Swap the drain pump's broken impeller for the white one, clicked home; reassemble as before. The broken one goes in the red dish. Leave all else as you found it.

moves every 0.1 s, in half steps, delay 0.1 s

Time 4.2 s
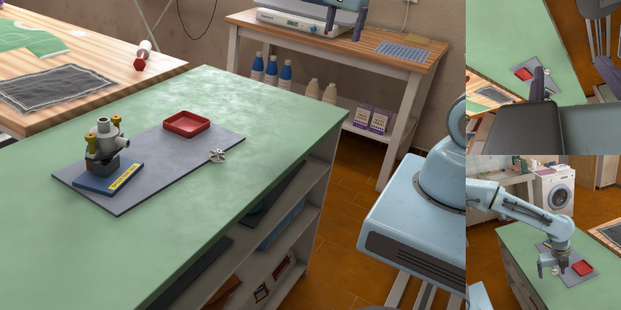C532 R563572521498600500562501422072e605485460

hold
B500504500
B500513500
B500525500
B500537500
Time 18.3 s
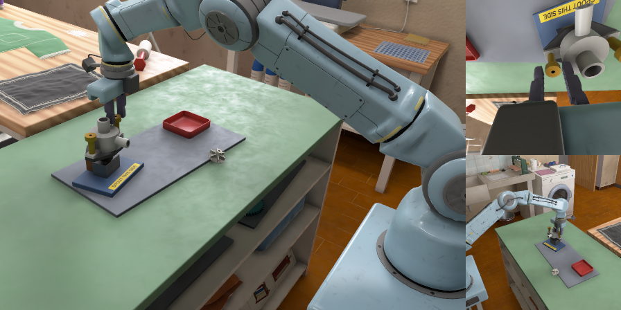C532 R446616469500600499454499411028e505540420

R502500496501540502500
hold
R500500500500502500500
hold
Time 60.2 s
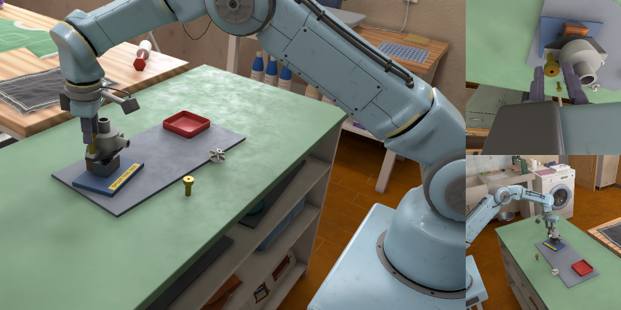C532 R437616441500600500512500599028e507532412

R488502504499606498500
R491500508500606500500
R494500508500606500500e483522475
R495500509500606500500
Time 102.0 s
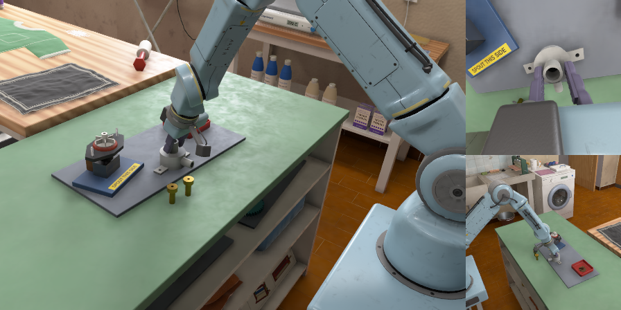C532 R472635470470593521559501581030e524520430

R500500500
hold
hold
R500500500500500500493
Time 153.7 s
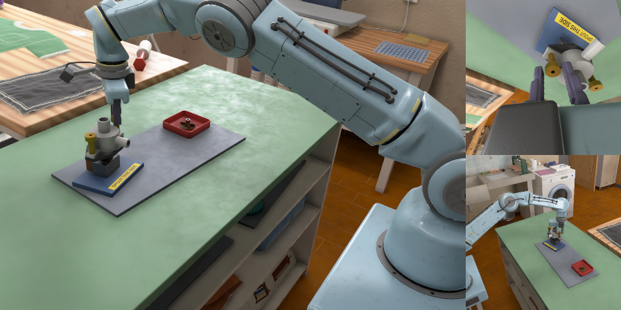C532 R443616469500600500544500410028e504543420

R492500491500390500500
R494500489500392500500
R497500487500392500500
R500500487500392500500
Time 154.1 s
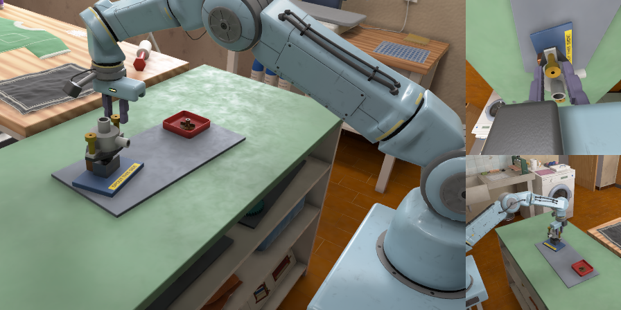C532 R441616467500600500596500473028e506541424

R501500489500392500500
R504498489500392500500
R507500489500392500500
R509500492502390499500
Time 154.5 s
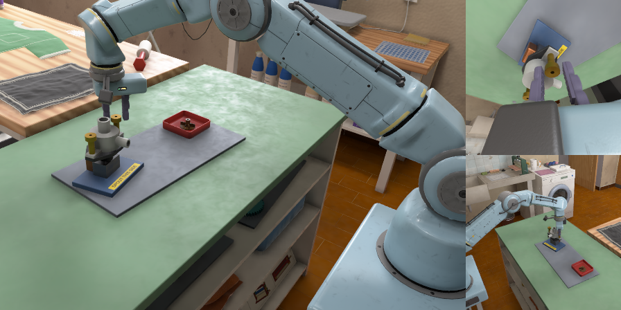C532 R441616465500600500591501542028e509538427

R511500494502392499500
R511500494500390500500
R513500497500392500500
R513500500500392500500
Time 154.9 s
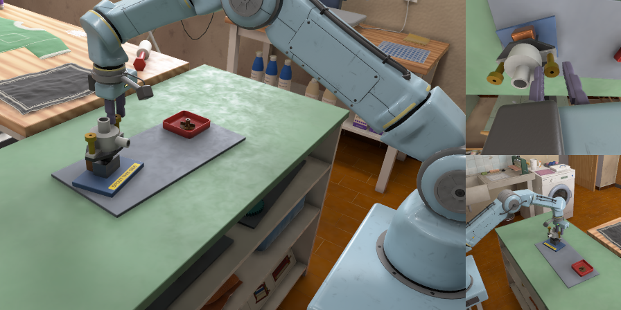C532 R443616463500600500521500598028e513535431

R511500504500394500500
R508500506500410500500
R505500503500434500500
R503500503500464500500
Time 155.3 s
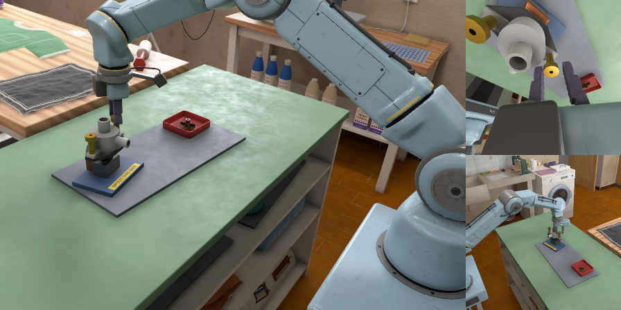C532 R446616464500600500448500585028e517534436

R501500502500488500500
hold
hold
R498500501500504500487
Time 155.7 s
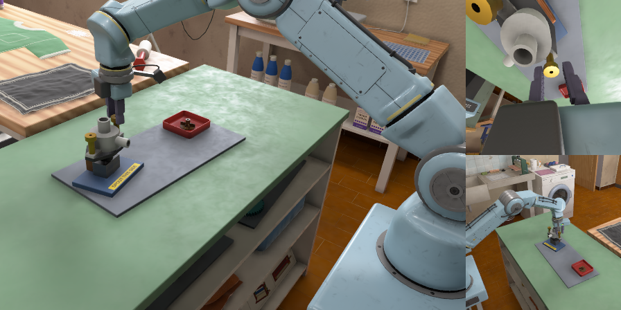C532 R446616464500600500434500575028e517534437

R497500503500508500500
R496500501500526500500
R494500499500548500500
R492500499500574500500
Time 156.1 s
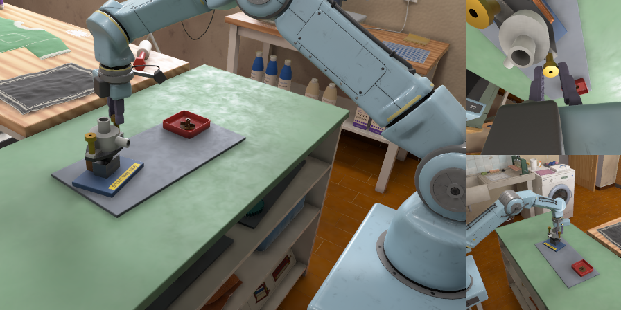C532 R446616464500600500439500579022e517535436

R490500498500592500500
R490500500500600500490
R488500502500604500500
R490500503500602500500
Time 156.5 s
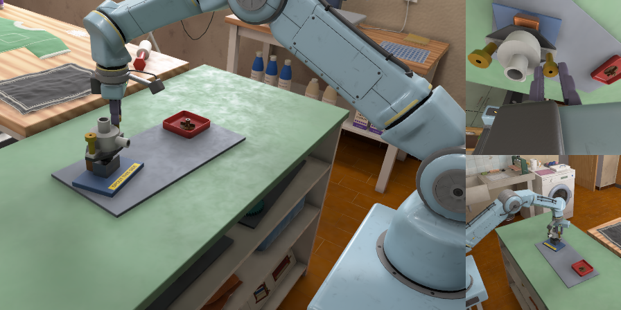C532 R444616464500600500501500600022e514535432

R489500506500602500500
R491500508500602500500
R492500509501602502500
R495500509501604502500
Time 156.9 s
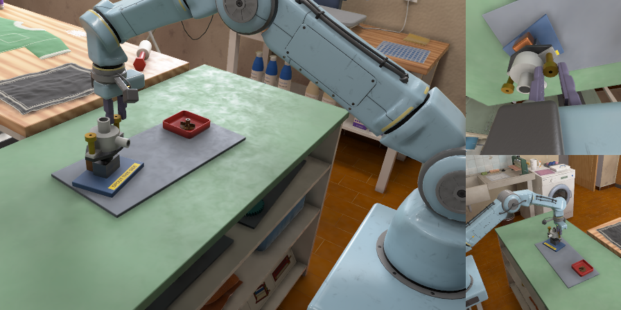C532 R442616464500600500569500572021e510537428

R496500511500602500500
R499500511500604500500
R500500513500602500500
R502500512500600500500
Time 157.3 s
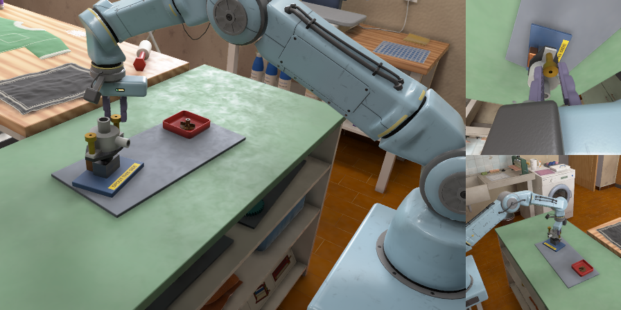C532 R442616466500600499600500503021e507540425

R503500510500602500500
R506500511500604500500
R508500509500602500500
R508500506500602500500
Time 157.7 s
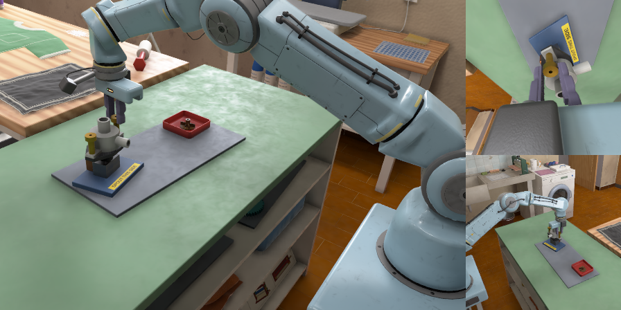C532 R442616468500600499581500441021e505542422

R509500505500602500500
R510500502500600500500
R511500501500600500500
R510500500500600500500
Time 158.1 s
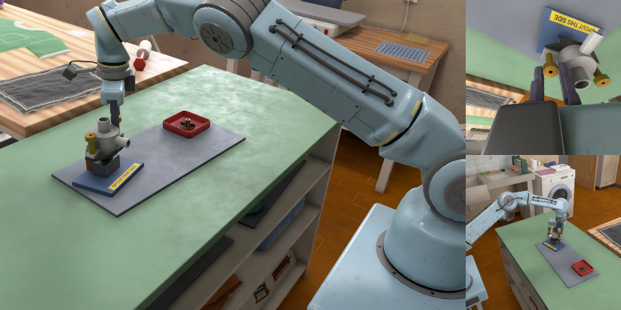C532 R444616469500600500508500400021e503543417

R500500500500492500500
hold
hold
hold
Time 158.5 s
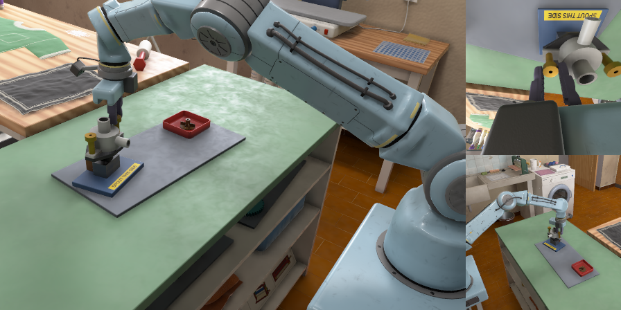C532 R444616469500600499492499400021e502543416

hold
R502500499503508497500
R503500500506516498500
R503500500506514498500
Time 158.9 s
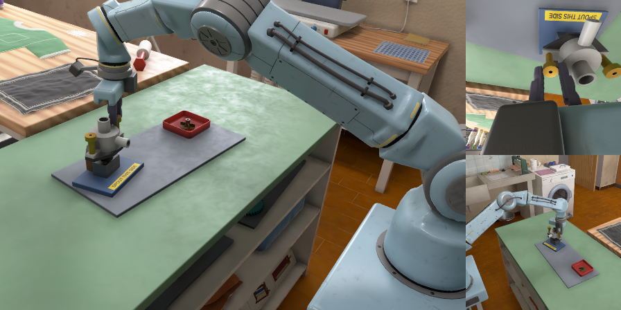C532 R444616469500600500492500400021e502543416

hold
hold
R502500499505504496510
R502500499505502496509
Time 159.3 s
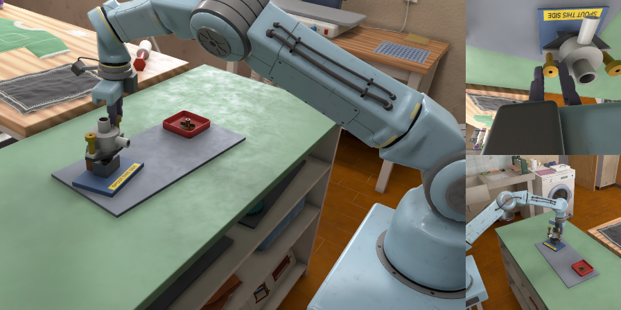C532 R444616469500600500487500401021e502543415

hold
hold
hold
R500498500
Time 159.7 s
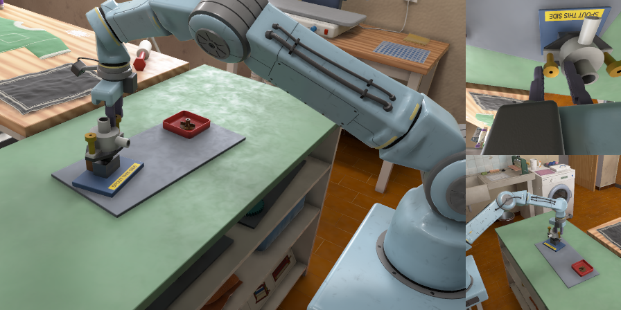C532 R445616469501600502486502401031e502543415

R501494502
R501474502503492500500
R501452502506482501500
R500428500512460498500
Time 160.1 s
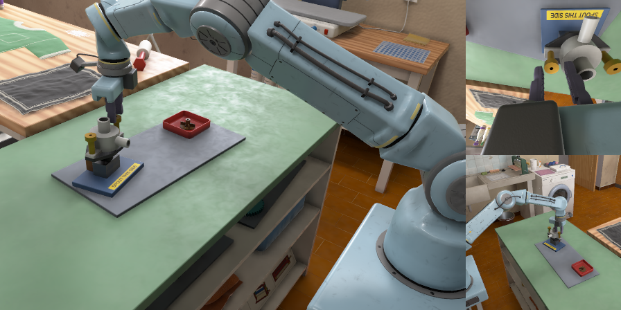C532 R445614469501600503488503401031e502542414

R500412500517438499500
R502402496520428502500
R508400494521424504500
R514406489521426506500
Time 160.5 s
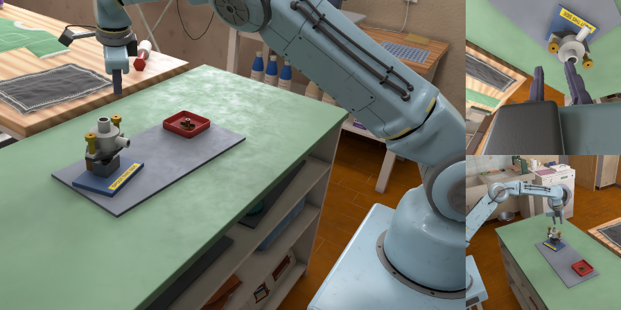C532 R445596469497599514528514405031e508530410

R522418482518430509500
R532452476513438510500
R540488473510446510500
R537516475508456506500
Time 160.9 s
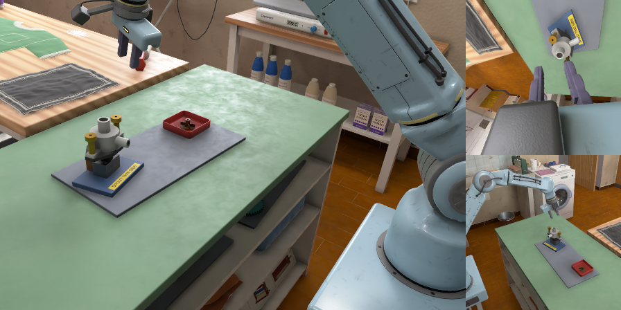C532 R451579465479595521573530439031e522511405

R526526481505466506500
R511520491503480503500
hold
R500500500500500500500
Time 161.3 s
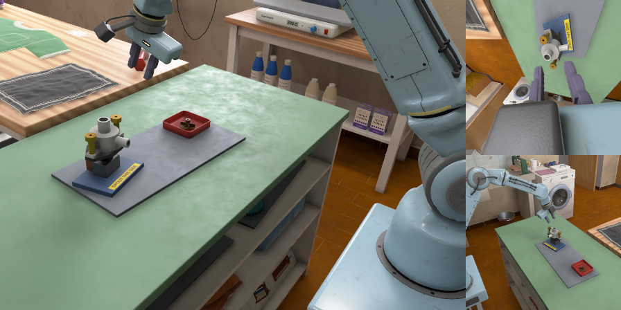C532 R455583462471594519583535456031e530504406

hold
hold
hold
hold
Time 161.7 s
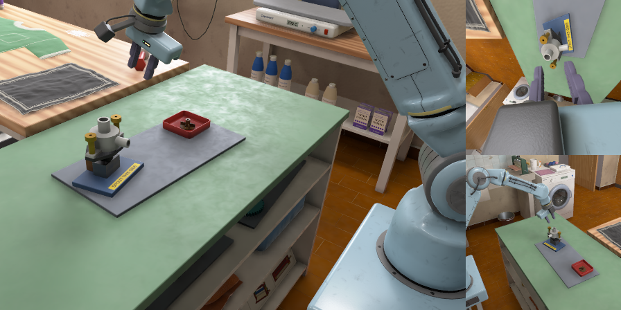C532 R455583462471594519583535457031e530504406

hold
hold
hold
hold
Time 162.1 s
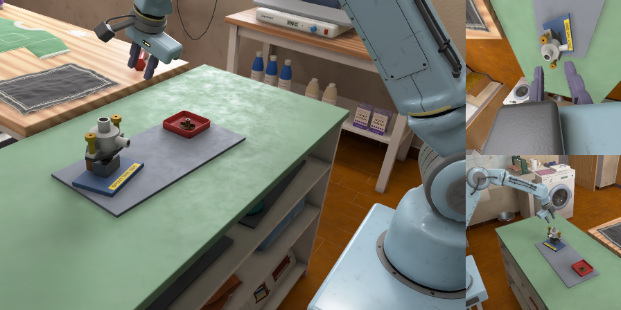C532 R455583462471594519583535456031e530504406

done
